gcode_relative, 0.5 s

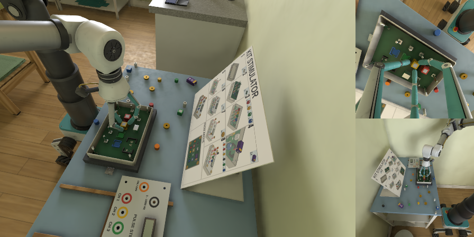R 422 -289 47, 0 0 -100, -1 100 0, 27, tips 0 -22 200, 16 9 200, -17 9 200. Base. Camera 627 -631 557, -4 62 -78, 98 16 8

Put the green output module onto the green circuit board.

G91 G1 X73.7 Y50.2 Z25.5 A0.1 B0.0 C-5.1 S34.8
M100 (thumb) 0.0 2.3 -0.2
M100 (index) 2.5 1.6 0.2
M100 (middle) -2.0 1.7 0.6
